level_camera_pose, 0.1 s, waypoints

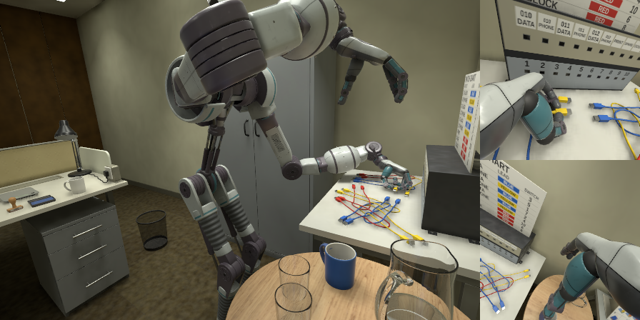R 366 17 696, 1 100 -1, 80 -1 -59, 119, tips 21 -14 152, 30 130 154, 6 130 154. L 708 461 1052, -37 73 -58, -84 0 54, 0, tips 24 -43 133, 27 -72 136, 9 -54 81. Base. Camera 1251, -2 24 97, 100 7 0
R592504424501600499580499441119t500500500i500500500m500500500 L677615513463573442416500554000t500500500i500500500m500500500 B500500500

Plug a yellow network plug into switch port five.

R591504424 L676606512477573436406500534000t503480490i504519489m500498498 B499500500
